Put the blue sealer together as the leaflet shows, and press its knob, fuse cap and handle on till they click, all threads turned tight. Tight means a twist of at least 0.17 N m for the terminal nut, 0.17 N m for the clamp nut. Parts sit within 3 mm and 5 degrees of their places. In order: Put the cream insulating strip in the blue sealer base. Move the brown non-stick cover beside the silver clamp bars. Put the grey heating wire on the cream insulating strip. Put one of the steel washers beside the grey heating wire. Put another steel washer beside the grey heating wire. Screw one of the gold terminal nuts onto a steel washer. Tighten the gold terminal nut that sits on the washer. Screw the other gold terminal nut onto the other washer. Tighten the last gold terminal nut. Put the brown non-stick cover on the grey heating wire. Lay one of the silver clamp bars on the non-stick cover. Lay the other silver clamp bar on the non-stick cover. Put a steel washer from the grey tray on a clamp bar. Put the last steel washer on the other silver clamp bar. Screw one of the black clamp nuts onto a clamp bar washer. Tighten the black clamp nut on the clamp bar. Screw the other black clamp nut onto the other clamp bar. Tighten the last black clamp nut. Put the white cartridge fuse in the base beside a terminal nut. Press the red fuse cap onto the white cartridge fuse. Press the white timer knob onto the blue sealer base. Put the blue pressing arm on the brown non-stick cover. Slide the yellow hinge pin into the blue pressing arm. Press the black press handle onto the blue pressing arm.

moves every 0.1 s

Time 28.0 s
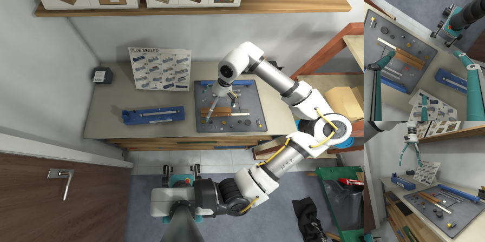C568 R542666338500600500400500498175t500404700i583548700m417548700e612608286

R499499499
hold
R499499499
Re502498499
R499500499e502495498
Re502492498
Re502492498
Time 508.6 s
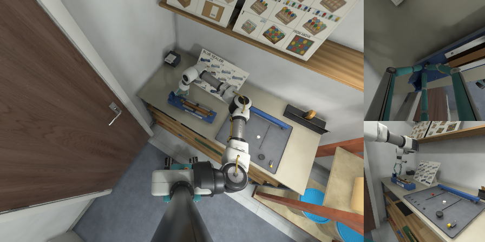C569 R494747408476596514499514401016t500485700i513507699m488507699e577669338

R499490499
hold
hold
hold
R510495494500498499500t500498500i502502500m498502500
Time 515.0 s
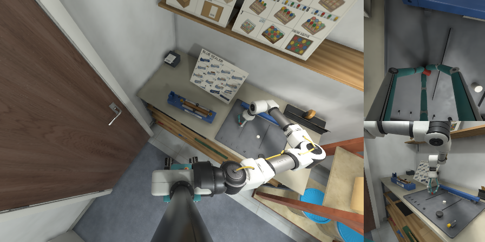C568 R618771352500600500559500419009t500494697i512504698m487505699e639662272

R493503504t500501499m508498497e498499508
R495503502t500500501i493498498m507499498e498501507
Rt500499500i494499498m506500498
Rt500502500i492498498m508499498
R499499499t500501499i496499499m504499499
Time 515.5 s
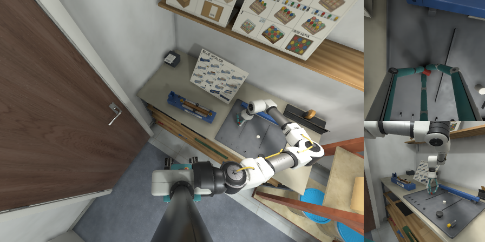C568 R617772353500600500559500420009t500493698i512504698m487505699e639662274

Ri499500500m500499500
Rt500499500i501500500m499500500
Rt500498500i501501500m499501500
R499499499t500497500i502501500m498502500
Rt500497500i502502500m498502500
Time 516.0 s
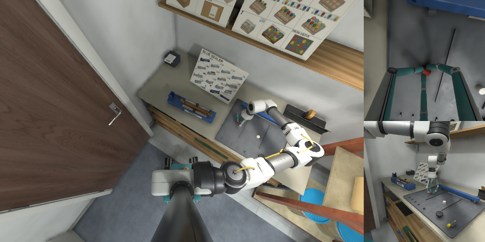C568 R617772353500600500559500420014t500490697i514505699m485506699e639663274

Rt500491501i506505500m494505500
Rt500491502i507507501m493506501
Rt500492502i507507501m494506501
Ri505505501m495505501
R499496499t500498500i503504501
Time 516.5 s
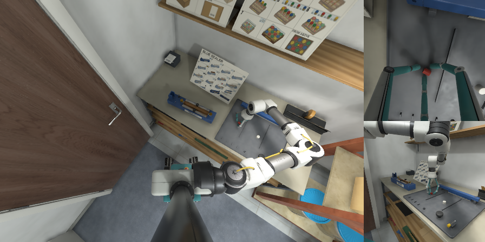C568 R617772353500600500559500420033t500480699i521512699m479513699e639663274

R499492499t500498500
R499487499t500499500i501501500m499500500
R499483499t500504499i494496498m506496498
R499485499t500500501i498498500m502498500
R499490499t500499500i497497500m503498500
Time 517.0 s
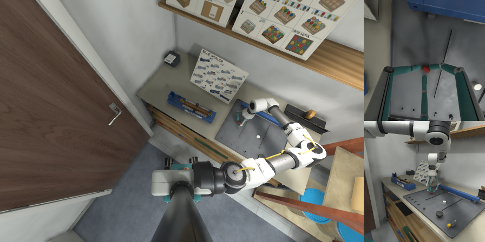C568 R617767353500600500559500420031t500480700i519512699m480512699e639661273

Rt500501500i499498500m502499500
Rt500499499i499499500m502499500
Rt500499500
hold
R499498499500502500500t500499500i501501500m499500500
R500498498500511500500t500499500
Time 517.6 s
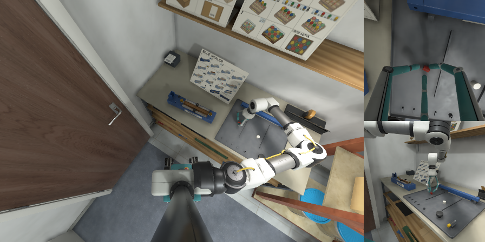C568 R617766353500600500559500419030t500479699i519511699m482511699e639661273

R501498496500523499500
R503499494500537499500
R504499493500547499500
R504499492500552500500
R504498492500552500500
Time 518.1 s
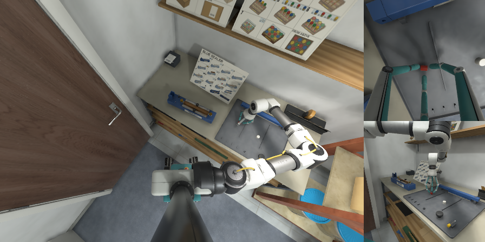C568 R618766351500600500510500400031t500478699i519511699m481511699e640661271

R503498493500544500500
R502498495500534500500
R501499496500522500500
R500499498500513499500
hold
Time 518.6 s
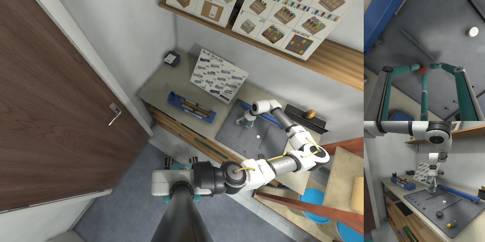C568 R620766350500600500462500407031t500478699i519511699m481511699e640661269

hold
hold
R499498499500500500500
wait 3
R499505498
R500511497500499501500
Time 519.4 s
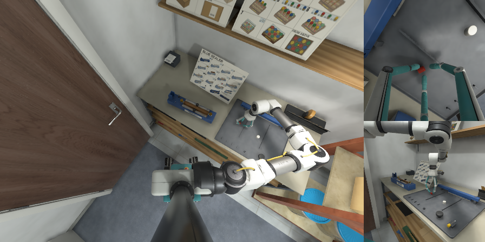C568 R620767350501600500461500408031t500478699i519511699m481511699e640661269

R500513497
R499511498
R499507499
R499504499
hold
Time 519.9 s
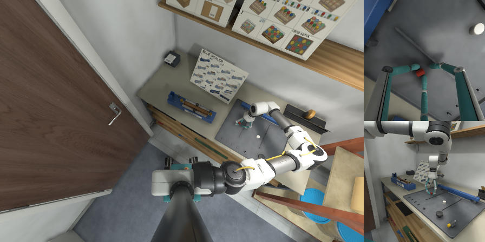C568 R620772349500600500462500408031t500478699i519511699m481511699e640662270

hold
Rt500502500i498499500m502499500
R499499499t500504500i497498500m504498500
Rt500504500
Rt500504500i496498500m503498500
Rt500504500i496498500m503498500
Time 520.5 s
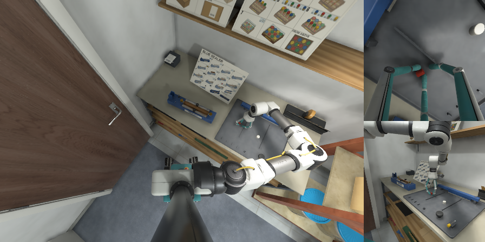C568 R620772349500600500462500408024t500482699i517510699m485509699e640662270

Rt500504500m503498500
Ri496497500
Rt500499500i496497500m499500500
Rt500504499i497498499m505496499
Rm505496498
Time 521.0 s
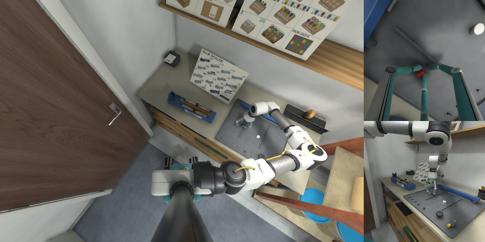C568 R620772349500600500462500408019t500485699i514508699m486508699e640662271

Rt500505499m506496498
R499495499i497499499
R499490498m504495499
R499481499
R499475499t500504499
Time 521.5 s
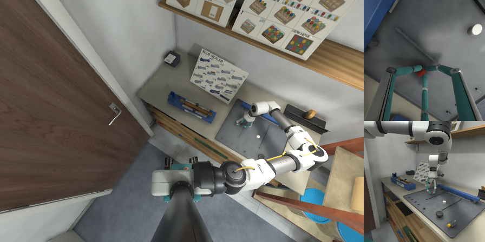C568 R620769349500600500462500408014t500486699i510506698m488508699e640661269

R499480499
R498488499
hold
hold
hold
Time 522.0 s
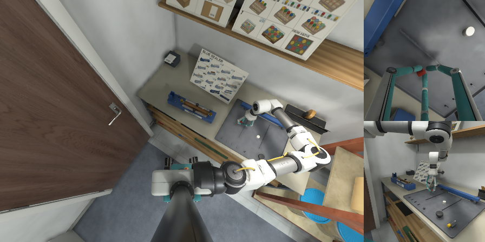C568 R620764349500600500462500408014t500486699i510506698m488508700e640660268

R507498499496495492500
R515498499492489484500m503494498e495502521
R525497501486481474500e490504536
R533497501482475466500e486505544
R538497500480472461500
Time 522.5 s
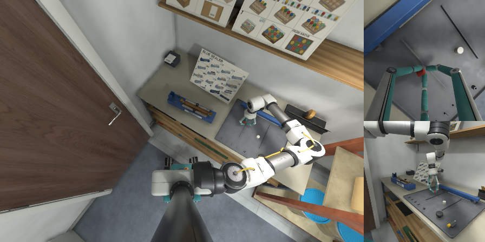C568 R629764348526596489479494402014t500486699i510506698m487508699e638661278

R541497498479471459500
R541498497478471459500
R540501497478472461500
R533509498480478468500
R524517498484485476500
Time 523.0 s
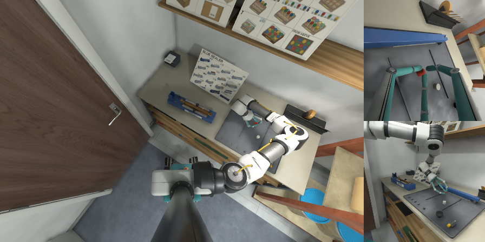C568 R651763347577562485509466406014t500486699i510506698m487508699e630666294

R514519498490492485500
R506517498
R501511498
R499507498
R497503499
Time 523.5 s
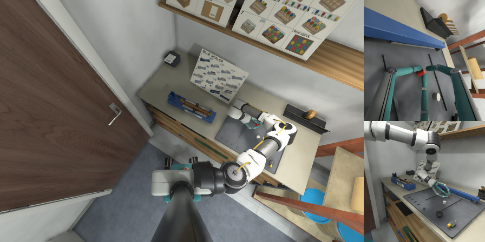C568 R655769347586549485510457410014t500486699i510506698m487508699e626672300

R497501500
R496500500
R497500500
R496500500
hold
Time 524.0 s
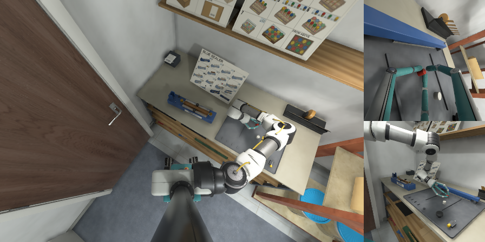C568 R654769347586549486510457410013t500487699i510506698m488509699e625672301

R496501499
hold
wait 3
Rt500501499m501497499
Rt500499500m500500501
Ri501501500m499500500
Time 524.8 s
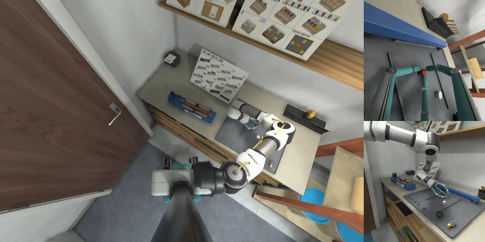C568 R653770347586550486510457410014t500486699i510506698m488510700e625673301

R499499499t500498500i502501500m498500500
Rt500498500i503502500m498501499
Rt500497500i503502500m497501500
Rt500493500i507503501m494503500
Ri506503501m495502500
Ri505503501m496501500
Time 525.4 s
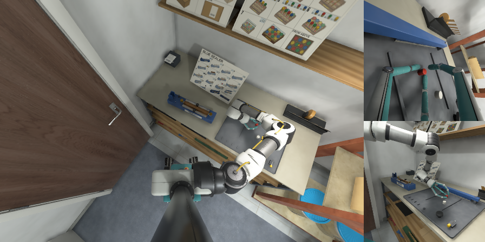C568 R653770347586550486510457410029t500478699i517510699m482512699e625673301

hold
Ri502501501
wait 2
R500490499501500504500t500499500i500499500
R501482499502500510500t500504499i494496498m505497499
R503480498504501523500t500501501i498499500m501499501
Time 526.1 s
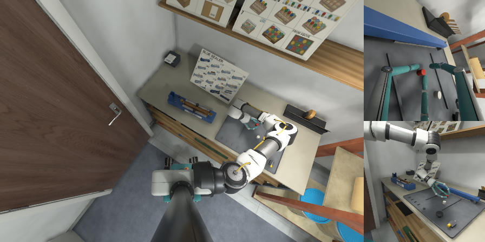C568 R653769347584552486511457410033t500477699i520511700m481512699e627670298

R505485497505501536500t500501500i497499500m502498500
R507489497507500545500t500506499i492495498m508495498
R508491497508500548500t500502499i498499499m502498499
R508491499509500547500t500506499i493496498m507496498
R508492500509500543500t500497501i505503502m495503502
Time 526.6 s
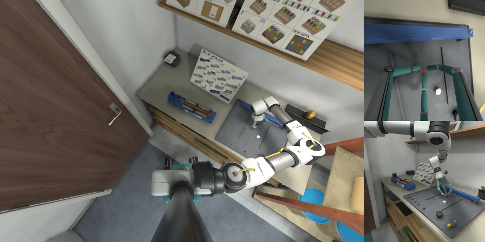C568 R653766347544589491529476407018t500483698i512507698m487507698e639660273

R507494501508500534500
R506495501506500525500
R503497500504500516500
R501497500503500510500
hold
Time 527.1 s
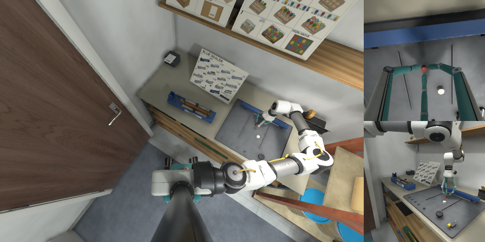C568 R652766348502600499535499406026t500480699i516509700m483510700e641659265

hold
hold
hold
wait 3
R498505498
R498511498
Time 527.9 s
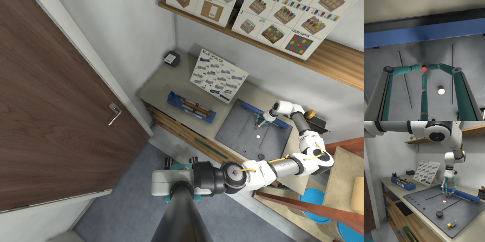C568 R652766348500600500535500406026t500480699i516509700m483510700e641659265

R498513498
R498509498
R498504498501500500500
hold
hold
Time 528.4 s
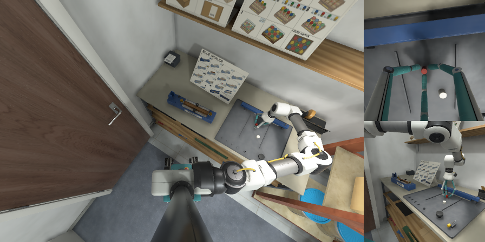C568 R652770348500600501534501406026t500480699i516509700m483510700e641660266

hold
Rt500502500i498499500m503498500
Rt500504500i496498500m505497500
Ri496497500
Rt500504500i496497500m505497500
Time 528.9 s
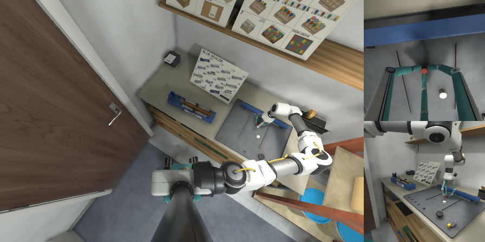C568 R652770348500600501535501406017t500484699i513507700m488507700e641660266

Rt500504500i496498500
Rt500504500i497499500
Rt500502499i495498498m505497498
Rt500507497i489493495m512493495
Rt500511495i483490492m518490492
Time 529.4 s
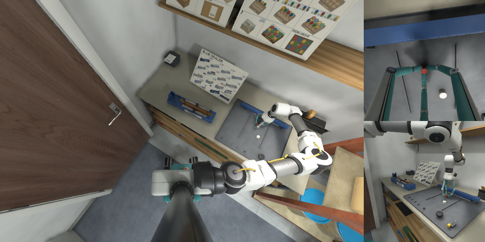C568 R652770348500600501535501406012t500486699i511506699m489505700e641660266

Rt500512495m518491492
Ri483490493
R498494499t500511497m517492493
R498489499
R499480499
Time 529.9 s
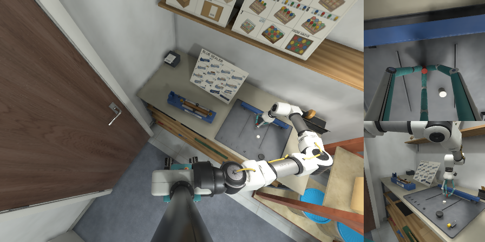C568 R652768347500600501535501406011t500487698i511506699m490505699e641659265

R499475499
R499480499
R498488499
hold
hold
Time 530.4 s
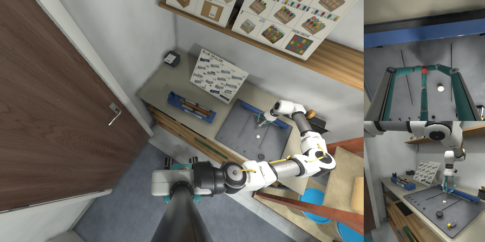C568 R652762348500600501535501406011t500487698i511506699m490505699e641658263

hold
R485497505
R469495511499500500500m518493493
R449492518
R436490523e495502525
R429489525499500500500e493502530
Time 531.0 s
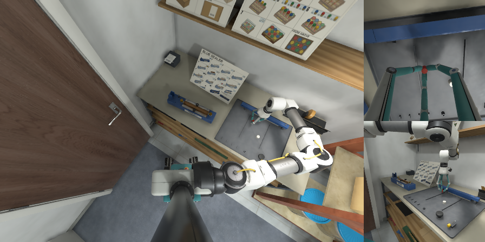C568 R638761353500600500534500406011t500488698i511506699m491506699e640659268

R427489526e491502534
R426489526
R426489526499500501500
R426488526
R426489526499500501500
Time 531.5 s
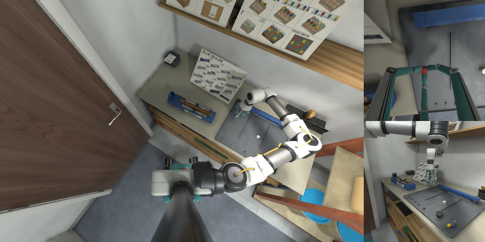C568 R607757365500600499534499406011t500488698i511506699m491506699e635660284

R426489526
R426489527499500500500e472502550
R426489526e468501551
R426489526e465500550
R427489526
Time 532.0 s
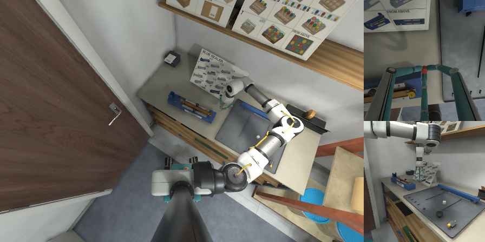C568 R576753376500600497534498406011t500488698i511506699m491506699e623661306

R427489526500500501500
R427489526
R426489526
R426489526500500500500
R426490526499500500500
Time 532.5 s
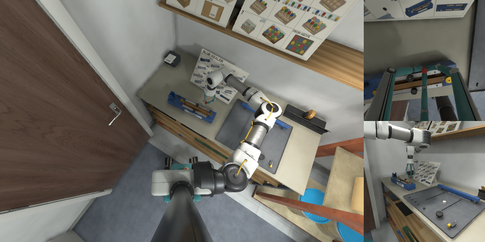C568 R545748388499600497534497406011t500488698i511506699m491506699e604662325

R426491526
R426492526
R426492526i482490492
R427492525500500500500
R430493524
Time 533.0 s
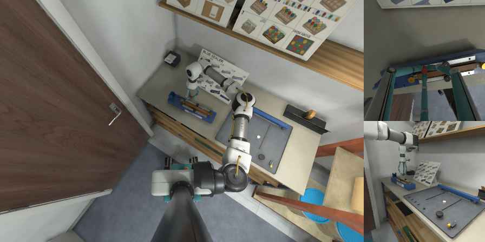C569 R514745400499600495534495406011t500488698i511506699m491506699e575662339

R436494522
R450499517
R465503511
R482506506
R492505502
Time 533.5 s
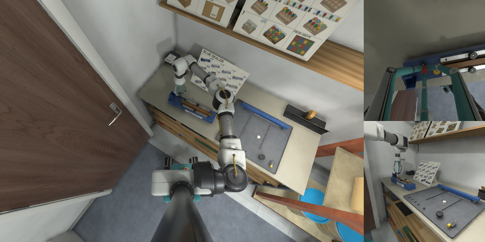C569 R495746407499600494534495406011t500488698i511506699m491506699e553663343

R498503500
hold
hold
hold
Rt500510497i481491492m517493494
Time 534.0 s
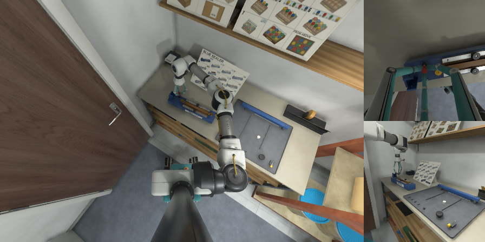C569 R494747408499600495535496406011t500488698i511506699m491506699e552664343

hold
hold
R499501498499500499500t500517493i472485486m526488488
R498504498499500498500t500523491i466481481m533484483
R498506498i465480481
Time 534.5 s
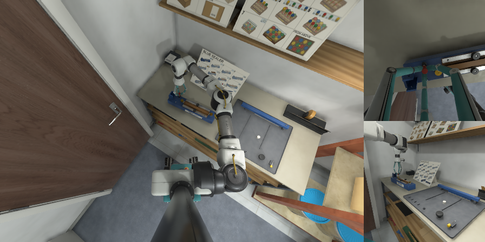C569 R494748408500600494534494406010t500489698i510506699m491506699e551664343

R498506498i465480480m534484482
R499506498
R499507498i466480481
R499507499
R499507499
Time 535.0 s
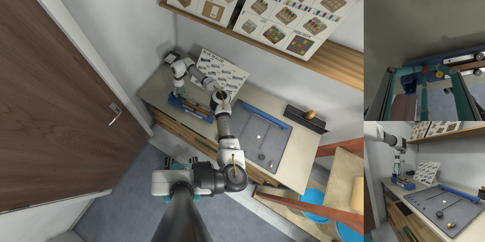C569 R494751407501600494534494406009t500489698i511506699m491506699e550666343

R499507499
R500507498
R500507499
R500508499
R500508499
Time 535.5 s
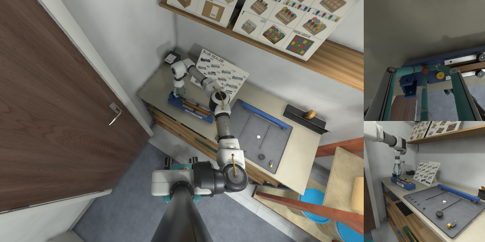C568 R494753408501600494535495406009t500489698i511506699m492506699e549667344

hold
hold
R500504499
R500500498
R500498498t501521492i465481481m533485484
R500497498
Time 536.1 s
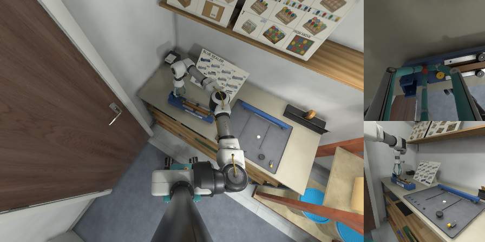C568 R494752408501600494535494406009t500489698i511506699m492506699e549667343

R500497498
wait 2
R500498498t500511496i481490492m518492493
R500499498t500501500i500500501m501500500
Rt500499500i501500500m499500500
R499500499t500499500i501501500m499501500
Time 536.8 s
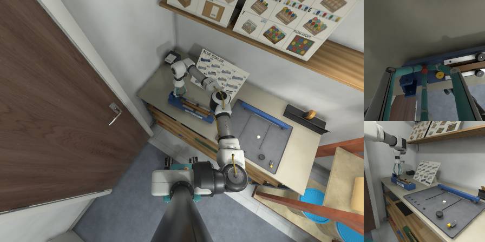C569 R494752407501600494534494406013t500487698i512507700m490506700e550667343

Rt500499499i501501499m499501499
R499498499
R499489498t500499500i501500500
R500480498
R499480499
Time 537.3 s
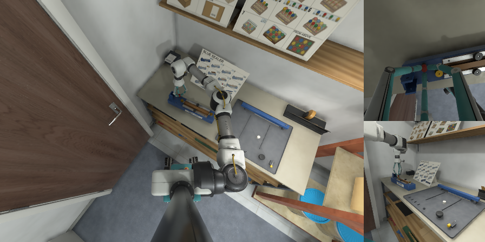C569 R494750407501600494534494406016t500485698i514507699m488507699e550665343

Ri501501500m499501500
Rt500500501m497501501
Rt500499501
Rt500498501
hold
R505496495t500493501i505503500m495503500
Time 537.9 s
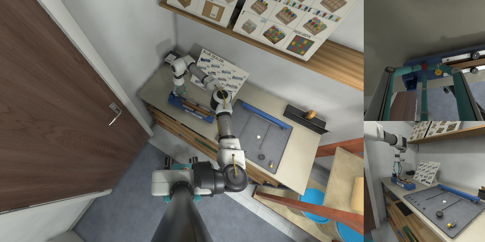C569 R494747408501600494534494406021t500483699i515508699m486508700e550664343

R514491490
R531489482
R548493473t500499500m498501500
R560498466500500500500e576494485
R566501463500500500500e579496478
